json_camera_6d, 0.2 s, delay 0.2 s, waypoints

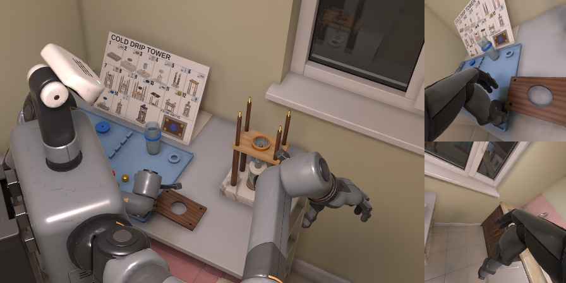R 252 153 1219, -3 69 72, 92 -27 30, 96, tips 17 -13 122, 29 106 123, 6 107 125, -18 107 121. L -198 176 1847, -3 69 72, 24 71 -66, 60, tips 17 -9 124, 27 -85 125, 6 -85 125, -13 -40 67. Base. Camera 2315, 3 -69 -72
{"right": {"position": [0.252, 0.153, 1.219], "rotation": [-0.402, -0.671, 0.624, 0.915, -0.269, 0.300], "gripper": 0.096, "thumb": [0.017, -0.013, 0.122], "index": [0.029, 0.106, 0.123], "middle": [0.006, 0.107, 0.125], "ring": [-0.018, 0.107, 0.121]}, "left": {"position": [-0.198, 0.176, 1.847], "rotation": [0.969, -0.158, 0.188, 0.244, 0.706, -0.665], "gripper": 0.060, "thumb": [0.017, -0.009, 0.124], "index": [0.027, -0.085, 0.125], "middle": [0.006, -0.085, 0.125], "ring": [-0.013, -0.040, 0.067]}, "base": [0.000, 0.000, 0.000]}

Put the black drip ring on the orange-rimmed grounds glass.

{"right": {"position": [0.252, 0.153, 1.219], "rotation": [-0.401, -0.671, 0.624, 0.915, -0.269, 0.300], "gripper": 0.096, "thumb": [0.017, -0.013, 0.122], "index": [0.029, 0.106, 0.124], "middle": [0.006, 0.107, 0.125], "ring": [-0.018, 0.107, 0.121]}, "left": {"position": [-0.237, 0.190, 1.864], "rotation": [0.941, -0.228, 0.251, 0.338, 0.688, -0.642], "gripper": 0.060, "thumb": [0.017, -0.009, 0.124], "index": [0.027, -0.085, 0.125], "middle": [0.006, -0.085, 0.125], "ring": [-0.013, -0.040, 0.065]}, "base": [0.000, 0.000, 0.000]}
